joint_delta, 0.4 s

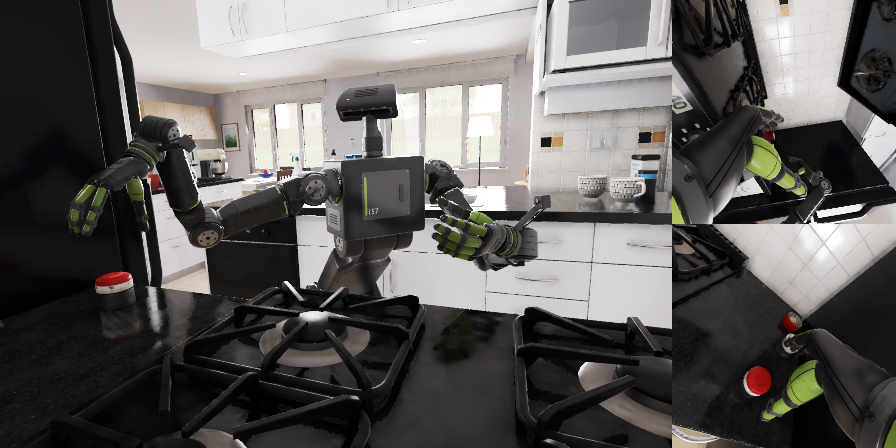R joints 0 73 58 95 42 -104 15, 302 -693 1061, 7 -14 -99, 66 -73 15, 96, tips 15 -13 123, 21 105 124, 4 106 126, -13 107 122, -28 104 103. L joints 48 1 -32 71 119 -46 42, 537 -126 1062, -42 -76 50, -81 56 17, 96, tips 15 12 123, 22 -105 124, 4 -107 126, -13 -107 121, -28 -104 102. Torso joints 320. Camera 1119 -566 1184, -92 36 -19, 37 93 -5

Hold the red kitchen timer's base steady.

R504503506514495496500500t500500500i500500500m500500500r500500500l500500500 Lt500500500i500500500m500500500r500500500l499500500
